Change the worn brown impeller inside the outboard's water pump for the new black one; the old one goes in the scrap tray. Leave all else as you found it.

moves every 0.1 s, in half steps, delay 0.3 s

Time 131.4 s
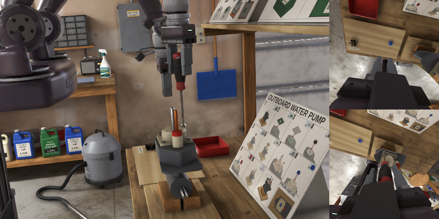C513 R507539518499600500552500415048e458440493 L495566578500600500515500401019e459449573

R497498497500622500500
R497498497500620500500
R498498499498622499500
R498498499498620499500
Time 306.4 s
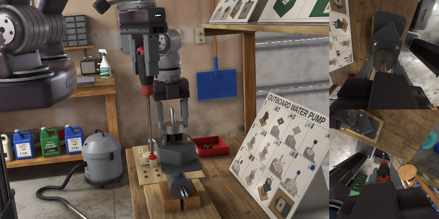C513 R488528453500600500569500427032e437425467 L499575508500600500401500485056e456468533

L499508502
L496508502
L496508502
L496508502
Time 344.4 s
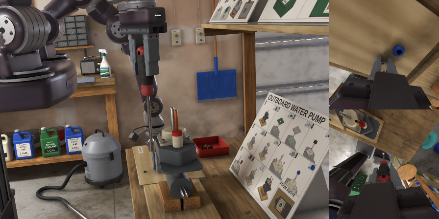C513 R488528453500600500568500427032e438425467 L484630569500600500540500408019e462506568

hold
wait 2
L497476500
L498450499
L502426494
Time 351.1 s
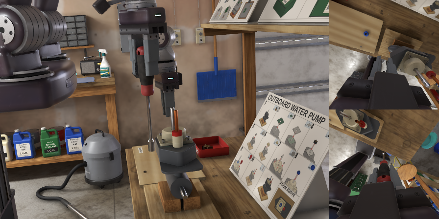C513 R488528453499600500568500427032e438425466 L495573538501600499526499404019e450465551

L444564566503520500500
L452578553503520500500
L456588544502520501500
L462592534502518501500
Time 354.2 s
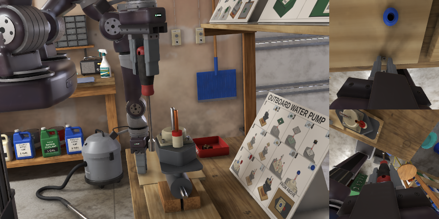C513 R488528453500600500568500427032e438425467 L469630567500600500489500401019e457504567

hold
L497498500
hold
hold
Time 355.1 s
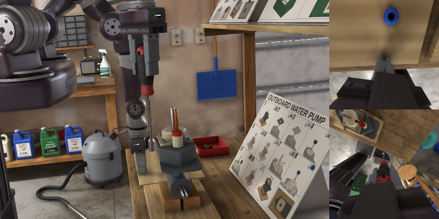C513 R488528453500600500568500427032e438425467 L469630567500600500490500401009e457504567

L508402481
L509398476
L511400473499502502500
L513398472
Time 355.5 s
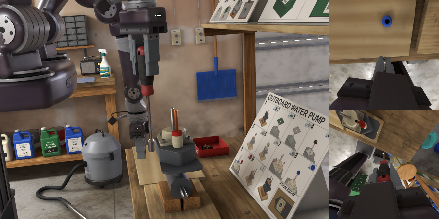C513 R488528453499600500568500427032e438425466 L470614565501600500490500401009e455491566

L512402466
L514408457
L518416445
L523426431
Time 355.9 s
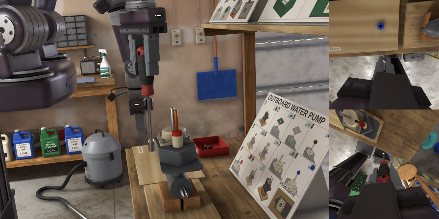C513 R488528453499600500568500427032e438425466 L473593559501600500489500401009e449472562

L526442418
L527458409
L527474403
L528482399
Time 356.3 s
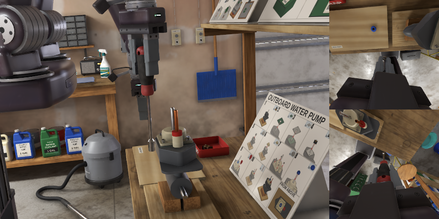C513 R488528453500600500568500427032e438425467 L477576547501600501489501401009e443460557

L528486399
L526492405
L519512433
L508530465
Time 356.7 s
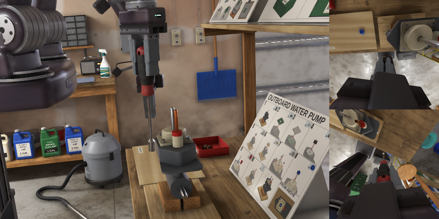C513 R488528453500600500568500427032e438425467 L483571527500600501489501401009e444459547

L503532487
L498524499
L497512503
L497504500
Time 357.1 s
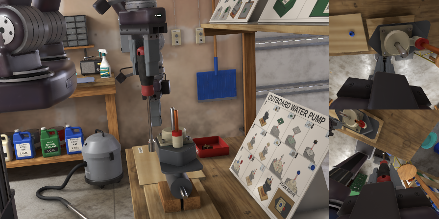C513 R488528453500600500569500427032e438425467 L487575515500600501489501401009e448464539

hold
L497498500
hold
hold
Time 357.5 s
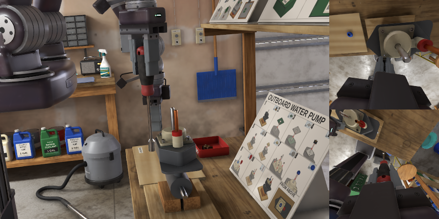C513 R488528453500600500569500427032e438425467 L487577515500600500489500401009e449467538

L497498503
L496498505
hold
hold
hold
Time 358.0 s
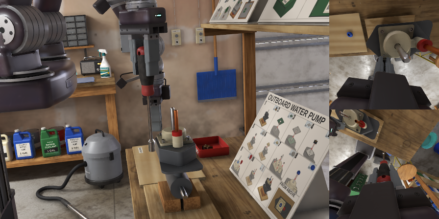C513 R488528453499600500568500427032e438425467 L487577515500600500489500401009e449467538

L499502502
L497506500
L496508502
L496508502
L497506503
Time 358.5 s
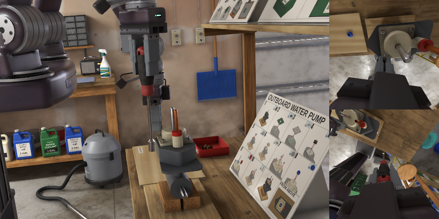C513 R488528453500600500568500427032e438425467 L487578515500600500489500401009e449467538

L497506503
hold
L496500502
hold
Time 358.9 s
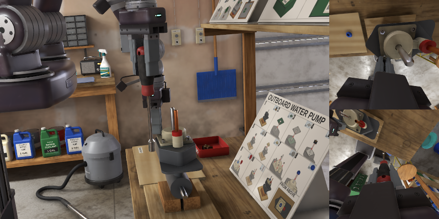C513 R488528453500600500568500427032e438425467 L487580515500600500489500401009e449468537

hold
L496498502500502500510
hold
hold
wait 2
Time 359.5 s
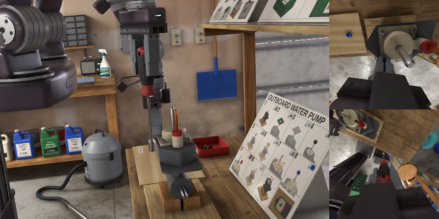C513 R488528453499600500568500427032e438425467 L487580515500600500488500401019e450468537

hold
L497476503
L497456507
L491450526
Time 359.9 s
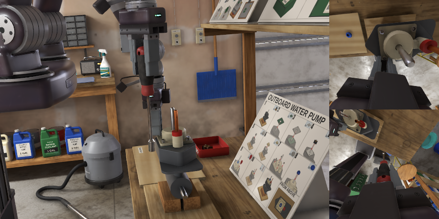C513 R488528453499600500568500427032e438425467 L487580515500600500488500401019e450468537

L490454551
L489464576500498500500
L492474596
L496482607502494501500
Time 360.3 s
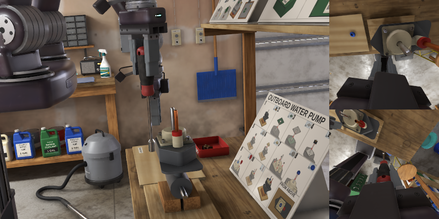C513 R488528453499600500569500427032e438425467 L486572518501600500488500401019e447463540

L504486609502490501500
L513492608502486501500
L521494607503484500500
L524496607503482500500
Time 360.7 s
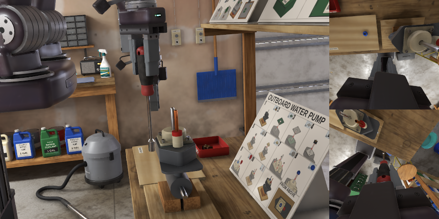C513 R488528453500600500568500427032e438425466 L485567537500600499491499400019e444456551

R497498503500496500500 L525498605503482500500
R496498515500480500500 L525498603503482500500
R493498528500462500500 L521498594503484500500
R491496536500448500500 L516498575503488500500
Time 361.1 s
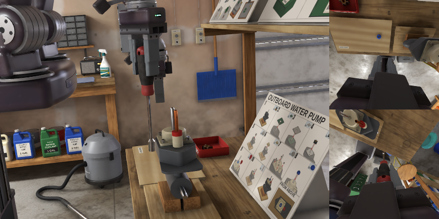C513 R488528453500600500569500427032e438425466 L490566559500600499503499400019e446455562

R490496541500440500500 L510498552503492500500
R490498544501436498500 L504498529
R492498542503436500500 L500498510501498498500
R490498541502436501500
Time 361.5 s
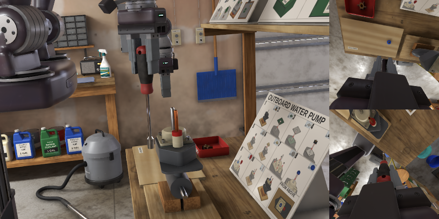C513 R487528459499600499587500450032e437424468 L495566576500600499513499401019e449456571

R492498542502436501500 L498498499
R493500543502438501500
R495500545502438501500
R496500546501436498500
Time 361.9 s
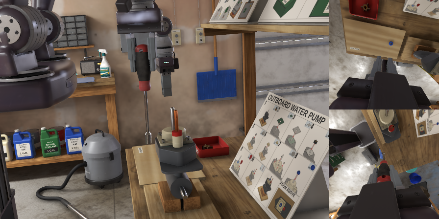C513 R486528468500600499600500496032e435424471 L495566578500600500514500401019e449457572

R496498546501436498500
R496498546503438500500
R498500547502438501500
R503502554502440501500
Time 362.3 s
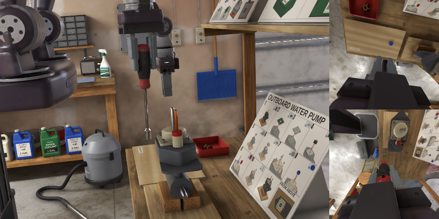C513 R485529478500600499591500541032e435424474 L496566578500600500514500401019e449457572

R509504562503446500500
R518504566503466500500
R524506563501486498500
R518508545
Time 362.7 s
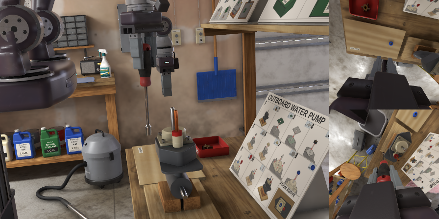C513 R486529489500600499564501577032e436424477 L495566578500600500514500401019e449457572

R507508523
R501506508
hold
hold
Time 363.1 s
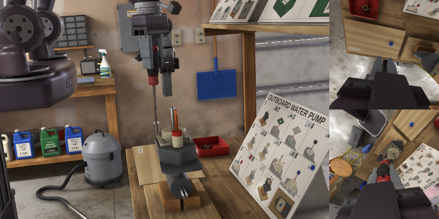C513 R490531500500600499555501583032e441427482 L496566579500600500514500401019e449457572

R498496499500500500500
hold
hold
hold
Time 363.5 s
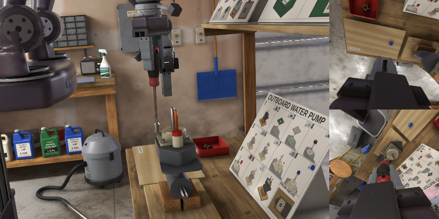C513 R490532501501600500556500583032e442427482 L495566578500600500514500401019e449456572

hold
R497498497 L497498497
L498498496
R497498497
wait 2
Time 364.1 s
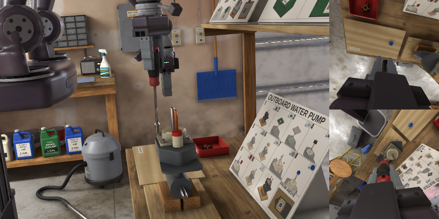C513 R490531501500600500555500583032e442427482 L495566578500600500514500401019e449456572

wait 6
R509502492500498500500
R520508485500496497500
R514512489
R504514495
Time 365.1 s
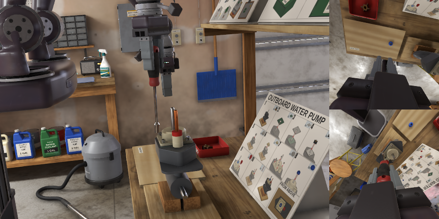C513 R490531501500600500556500583032e442427482 L496566578500600500514500401019e449457572

R498510499
R497506500
hold
hold
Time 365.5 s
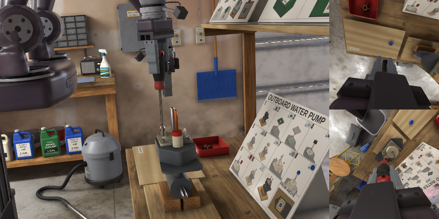C513 R493534499502600499554500584032e445428482 L496566578500600500514500401019e449457572

hold
R497500497
R497502497
R497504500
R497506500
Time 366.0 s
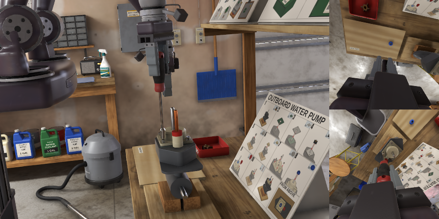C513 R493535499502600499554500584032e446429483 L495566578500600500514500401019e449457572

R497506500
R497506500
R498504499
hold
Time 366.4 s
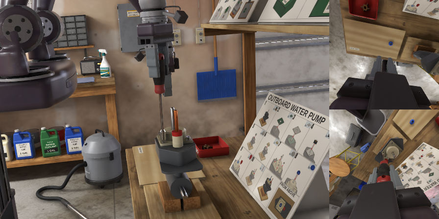C513 R493536499502600499554500584032e447429483 L496566578500600500514500401019e449456572

hold
hold
R496498499498548499500
R496500499498596499500
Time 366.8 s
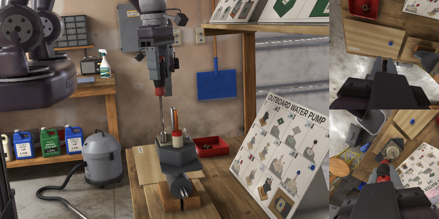C513 R493538499502600499554500584032e448430483 L496566578500600500514500401019e449456572

R496500499498614499500
R497502497500614500500
R498500499500616500500
R498500499499618502500
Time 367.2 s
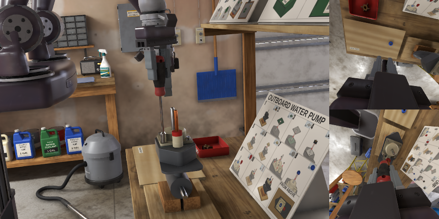C513 R493538499502600498585499553032e447430483 L495566578500600500514500401019e449456572

R497498500500618500500
R496498499500618500500
R496498499500618500500
R496498499500618500500
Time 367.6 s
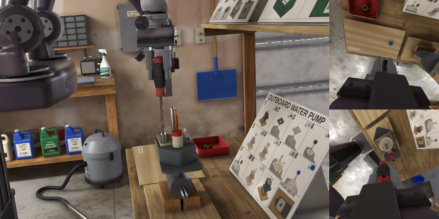C513 R493538499499600498596500471032e449430484 L496566578500600500514500401019e449457572

R496498502500618500500
R496498502500616500500
R497498500500618500500
R497498500500618500500
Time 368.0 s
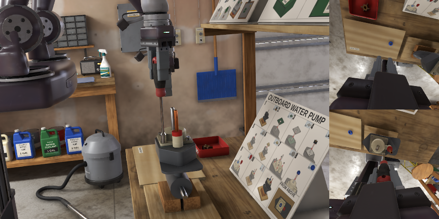C513 R493538498498600499541500409032e449430483 L495566578500600500514500401019e449456572

R497498500500616500500
R497498500501618498500
R497498500501616498500
R499498502500618500500
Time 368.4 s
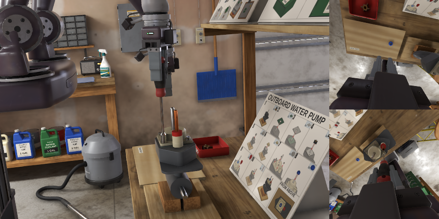C513 R493538499498600500457499410032e449431483 L496566578500600500514500401019e449456572

R499498502500618500500
R497498500500616500500
R497498500501616498500
R497498500500618500500
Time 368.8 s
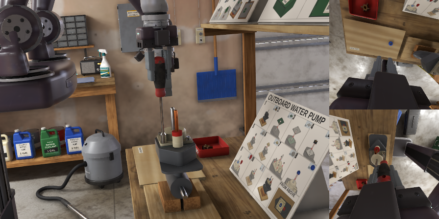C513 R493538499499600502404499473032e448430483 L495566578500600500514500401019e449456572

R498498499500618500500
R497498500500610500500
R497498500500572500500
hold
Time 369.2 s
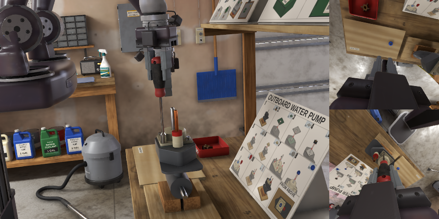C513 R493538499501600502416499555032e448430483 L495566578500600500514500401019e449457572

hold
R497498500500500500500
hold
hold
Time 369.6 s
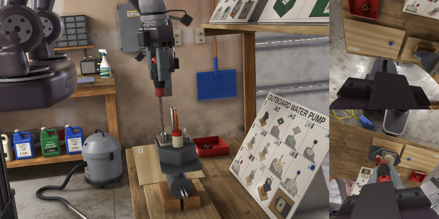C513 R493538499502600502446499584032e447430483 L496566578500600500514500401019e449457572

R497498500500502500516
hold
R498498499500500500500
hold
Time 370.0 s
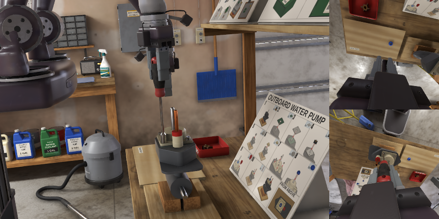C513 R493538499502600501446500584032e447430483 L495566578500600500514500401019e449456572

R497498497500492500500
R496500499499454502500
R496502499499412502500
R497500497499390502500
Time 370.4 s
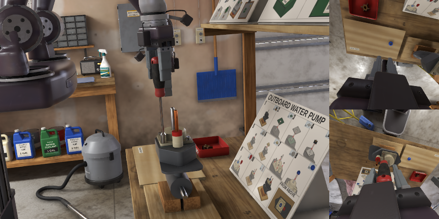C513 R493538499502600501446500584048e447430483 L495566578500600500514500401019e449457572

R497500497500386500500
R497498500500386500500
R497498500500386500500
R498498499502386501500
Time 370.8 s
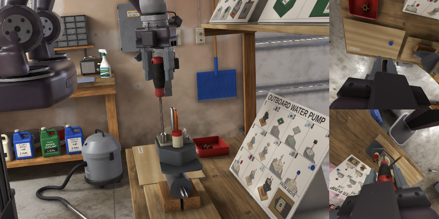C513 R493539498500600500407500536048e448430483 L496566578500600500514500401019e449457572

R498500499502386501500
R498500499502388501500
R497498500500386500500
R496498499500384500500
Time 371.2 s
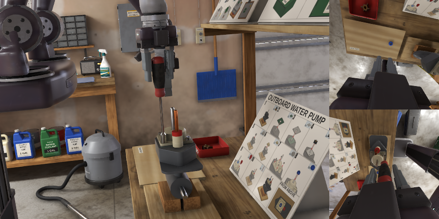C513 R493539499500600501411500455048e448430483 L495566578500600500514500401019e449457572

R496498499500386500500
R498498499502386501500
R498498499502386501500
R498498499500386500500
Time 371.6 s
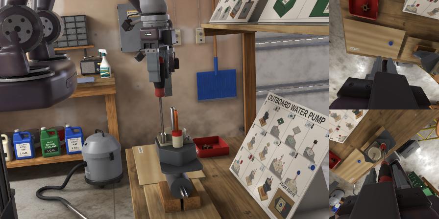C513 R493539499500600500473500404048e448431483 L496566578500600500514500401019e449457572

R498498499500386500500
R497498500500386500500
R497500500500388500500
R497500500500386500500
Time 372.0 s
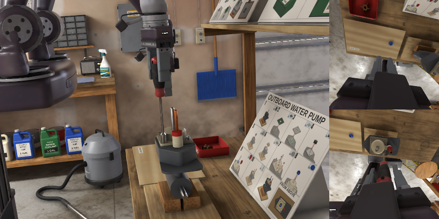C513 R493539498500600500554500416048e448431483 L496566578500600500514500401019e449457572

R498498499502386501500e506496502 Le500502500
R497498497502386501500
R497498497500386500500
R497500500500386500500
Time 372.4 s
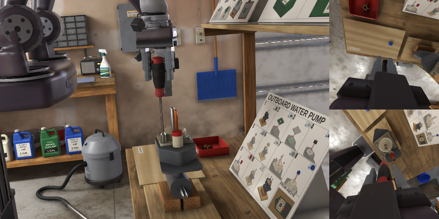C513 R493539499500600500598500483048e448431483 L495566578500600500514500401019e449457572

R497498500500386500500
R498498499502386501500
R498498499502386501500
R498498499503384500500
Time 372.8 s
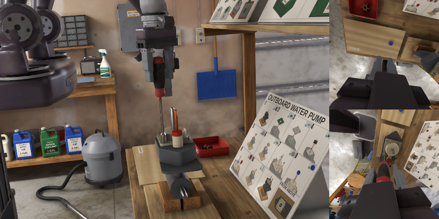C513 R493539499500600499579500561048e449430483 L496566578500600500514500401019e449457572

R497498500501392498460
R496498499500432500460
R496498499500476500467
hold
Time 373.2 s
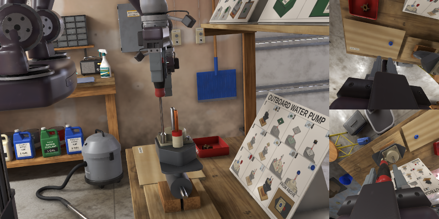C513 R493539498500600500508500600046e449430483 L496566578500600500514500401019e449457572

R498498499500508500500
R498498499500546500500
R498498499500588500500
R496498499498612499500
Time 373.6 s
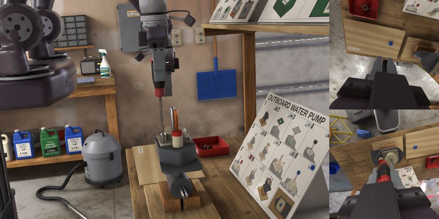C513 R493539499501600500488500599033e448430483 L496566578500600500514500401019e449457572

R497498500498614499500
R497498500500614500500
R498498499500616500500
R498498499500616500500
